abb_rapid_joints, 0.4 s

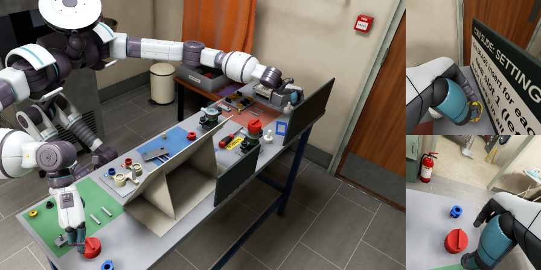R joints 125 80 -85 102 58 -80 67, 728 -609 80, 1 0 -100, 73 -68 0, 44, tips 21 14 153, 22 102 155, 9 55 93. L joints 120 34 -83 44 43 -62 109, 1113 489 64, 55 -13 -83, -22 -97 0, 0, tips 21 -42 153, 24 -70 155, 8 -54 88. Torso joints 326. Base. Camera 1272 -976 915, -34 72 -60, 88 47 6
T_ROB_R: MoveAbsJ [125.3,80.3,-85.4,102.2,57.9,-79.6,66.6], vmax, fine, tool0;
T_ROB_R: g_MoveTo 43.9;
T_ROB_R: Set_thumb [21.3,14.0,153.1];
T_ROB_R: Set_index [21.5,102.1,154.7];
T_ROB_R: Set_middle [8.8,54.5,93.0];
T_ROB_L: MoveAbsJ [120.3,34.1,-82.9,44.4,43.4,-62.3,109.0], vmax, fine, tool0;
T_ROB_L: g_MoveTo 0.0;
T_ROB_L: Set_thumb [21.1,-42.2,152.9];
T_ROB_L: Set_index [24.4,-69.6,155.2];
T_ROB_L: Set_middle [8.5,-54.4,87.6];
Set_torso [325.9];
Set_base [0.0,0.0,0.0];

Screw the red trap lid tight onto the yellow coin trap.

T_ROB_R: MoveAbsJ [125.3,80.3,-85.4,102.3,57.8,-79.6,66.7], vmax, fine, tool0;
T_ROB_R: g_MoveTo 43.6;
T_ROB_R: Set_thumb [21.2,14.3,153.1];
T_ROB_R: Set_index [21.6,102.3,154.7];
T_ROB_R: Set_middle [8.8,54.5,93.1];
T_ROB_L: MoveAbsJ [121.5,34.2,-82.1,44.6,43.5,-63.6,107.7], vmax, fine, tool0;
T_ROB_L: Set_thumb [22.2,-49.7,151.1];
T_ROB_L: Set_index [25.5,-62.0,153.0];
T_ROB_L: Set_middle [8.5,-54.5,82.0];
Set_base [0.1,-0.1,0.0];
